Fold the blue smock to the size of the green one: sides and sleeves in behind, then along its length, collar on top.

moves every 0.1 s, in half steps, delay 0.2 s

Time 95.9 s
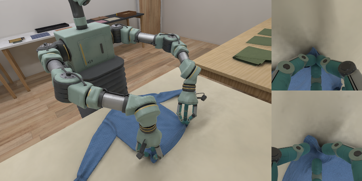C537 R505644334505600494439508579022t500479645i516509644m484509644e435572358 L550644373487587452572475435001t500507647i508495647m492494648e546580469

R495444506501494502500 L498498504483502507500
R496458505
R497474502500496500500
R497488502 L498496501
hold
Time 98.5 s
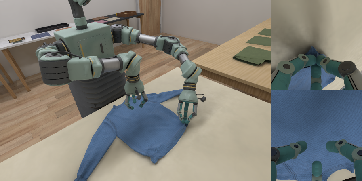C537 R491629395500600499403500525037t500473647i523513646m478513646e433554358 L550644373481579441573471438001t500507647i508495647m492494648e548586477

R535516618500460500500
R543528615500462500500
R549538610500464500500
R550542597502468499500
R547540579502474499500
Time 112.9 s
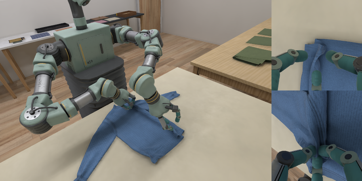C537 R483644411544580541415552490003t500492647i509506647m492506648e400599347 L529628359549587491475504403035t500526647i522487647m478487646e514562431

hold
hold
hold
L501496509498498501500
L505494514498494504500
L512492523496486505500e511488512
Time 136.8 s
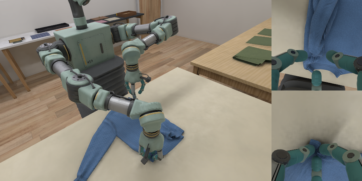C537 R505648334500600500435500576010t500488647i511506647m487507647e442578363 L490625410500600500490500401036t500526647i523487646m477487647e539554458

Rt500506499i494496499m506496499
Rt500502499i493496498m502499498
Rt500506497i492495496m507495496
Rt500515492i481489487m519489488
Rt500522487i473484478m528484480
Rt500525484i470482474m530482476
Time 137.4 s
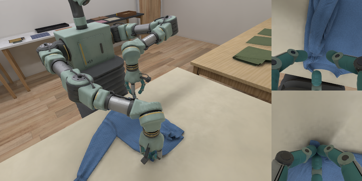C537 R505648334500600500435500576003t500491647i507505648m491506647e442578363 L490625410500600500490500401036t500526647i523487646m477487647e539554458

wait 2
R493494500503502490500 L494498499
R490490500503502480500 L488498494
R490484500505502472500 L478498486500502500500
R489482498507500468500e427488446 L465498478500504500500
R490482500507500468500e430498454 L451498469500508500500
R492484499508500470500e434504463 L440502462500510500500
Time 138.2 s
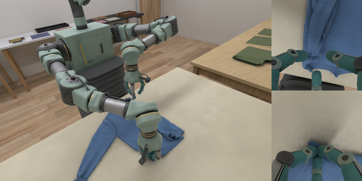C537 R505647333507600501435503576002t500492647i507505648m491506647e435577358 L489625409500600500490500401036t500526647i523487646m477487647e538554457

R493488500508500470500e442512468 L434504456500510500500
R496490501508500470500 L433506455500510500500
R496492501508500470500 L433506455498512501500
R496492501508500470500 L435508453498512501500
R494492502508500470500 L436510455498512501500
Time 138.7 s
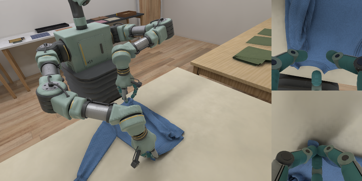C537 R504645333527596506437513577002t500492647i507505648m491506647e421576350 L478626402500600501484501401036t500526647i523487646m477487647e530554447

R496492501505500469500 L438512456500510500500
R496494501505500469500 L440514457500510500500
R496496501505500469500 L441516456500510500500
R496496501508500470500 L442522458
R497496502506500471500 L444528456497506500500
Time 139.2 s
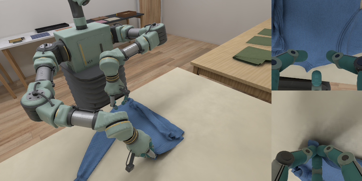C537 R504644333546588510441522577002t500492647i507505648m491506647e410581346 L466628393500600501477501403036t500526647i523487646m477487647e520557436

R497496502505500479500 L447536457497506500500
R500496503 L448540459498506501500
R500496503501500494500 L454540464500506500500
L463536470
L475526479
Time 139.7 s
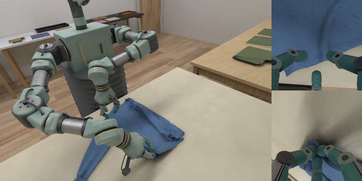C537 R504644333559579513445529578002t500492647i507504648m491506647e402586345 L455634384500600500472500404036t500526647i523487646m477487647e509563428

L482518486498502501500
hold
L494504499
hold
hold
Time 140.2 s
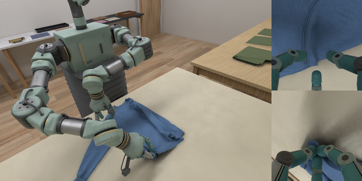C537 R504644333560579513445529578002t500492647i507504648m491506647e401587345 L449640379500600501470501405036t500526647i523487646m477487647e502568424

hold
hold
hold
R501498504
R502498503 L502496503
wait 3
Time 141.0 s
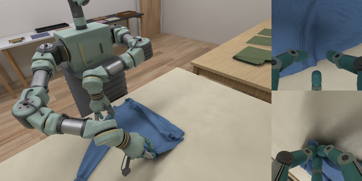C537 R504644333560579513445529578002t500492647i507504648m491506647e401587345 L449640379500600500470500405036t500526647i523487646m477487647e502569424

hold
L499502506
L500510507
L500520510
L500526510
L500532507
L499532506
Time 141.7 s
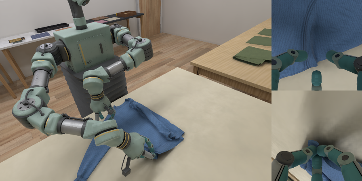C537 R504644333560579513445529578002t500492647i507504648m491506647e402587345 L449642380500600500470500405036t500526647i523487646m477487647e503570424

L501530504
L500522503
L500514503
L500506503
hold
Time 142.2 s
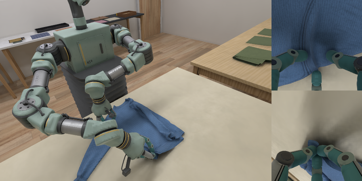C537 R504644333560579513445529578002t500492647i507504648m491506647e402587345 L449648381500600500470500405036t500526647i523487646m477487647e503574424

hold
Lt500495500i496502500m504503500
hold
hold
Lt500495500i496502500m504502500
Lm504502500
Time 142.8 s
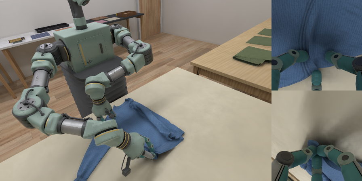C537 R504644333560579513445529578002t500492647i507504648m491506647e402587345 L449648380500600500470500405031t500523646i520488646m480488646e503575424

Lt500496500i497502500m504502500
Lt500495500i496502500m504502500
Lm504502500
Lt500495500i496502500m504502500
Lt500495500i496502500m504503500
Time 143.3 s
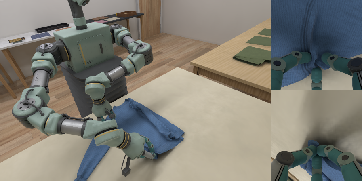C537 R504644333560579513445529578002t500492647i507504648m491506647e402587345 L449648380500600500470500405020t500517646i517491646m485491646e503575424

Lt500495500i496502500m504503500
Lt500495500i496502500m505503500
Lt500494500i495503500m505503500
Lt500494499m506503499
Lt500497499i497501499m504502499
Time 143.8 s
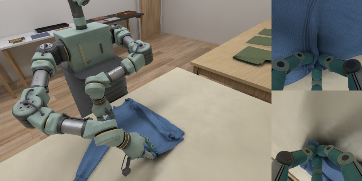C537 R504644333560579513445529578002t500492647i507504648m491506647e402587345 L449648380500600500470500405011t500512647i514492647m488493647e503575424

Lt500488494i486508492m515508491
Lt500480489i476514484m525514483
Lt500475484i471517478m530517476
hold
Lt500477485
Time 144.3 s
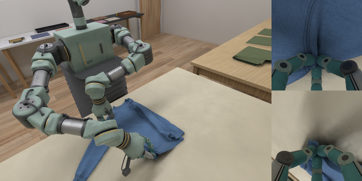C537 R504644333560579513445529578002t500492647i507504648m491506647e402587345 L449648380500600500470500405003t500508647i509494646m491494647e503575424

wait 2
R500496503498500501500 L501498504e500496500
R501494504495498504500 L501494504
R501492504491496504500 L502488506498500501500
R502488506486494508500 L502480506497500502500
R504486505481492511500 L503470508494500505500
R505484506476490515500 L506464508493500507500
R506484508470488517500 L508462511493500507500
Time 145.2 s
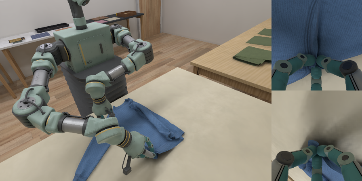C537 R504643333558581511443531576002t500492647i507504648m491506647e402586345 L449647381499600499470499405003t500508647i509494646m491494647e503573424

R506482508468488518500 L509464513493500507500
R507484510468484518500e542462507 L509468513491500509500
R509484509470482519500 L511472515491500509500
R509486509470478519500 L513476518490500510500
R511486512468476521500 L515478521491500511500
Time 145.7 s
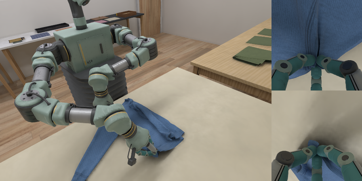C537 R505641334548588500433537564002t500492647i507505648m491506647e407579345 L451641382494600494470493405003t500508647i509494646m491494647e509570427

R512486513468474521500 L518480522489500513500
R513486515468472521500 L519482523489500513500
R514488517469474522500 L520484525489500513500
R516490516469474522500 L520484525489500513500
R517490517469474522500 L523488525489500513500
